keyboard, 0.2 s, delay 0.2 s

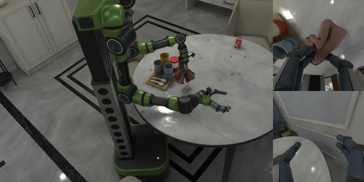R 324 1089 931, 96 26 -9, -10 0 -100, 95, tips 0 -57 146, 12 55 146, -12 55 146. L 155 1259 1401, -7 100 -3, 32 -1 -95, 7, tips 0 16 144, 12 -11 145, -12 -5 147. Base. Camera 2188, -10 71 70, 99 15 0

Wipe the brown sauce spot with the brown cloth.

L> d21 f2 w43 q5 x7
